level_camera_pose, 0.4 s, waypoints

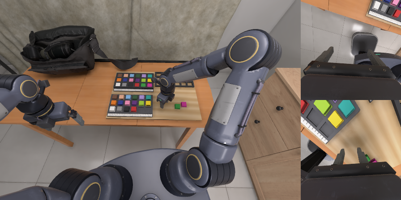R 84 651 407, -1 100 -1, 59 1 80, 40. L -327 465 193, 0 100 0, 99 0 17, 110. Base. Camera 717, 0 83 55, 100 0 0
R521663352499600499559501580040 L418616298500600500599500517110 B500500500

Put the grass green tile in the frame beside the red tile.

R541665354500600500520500598040
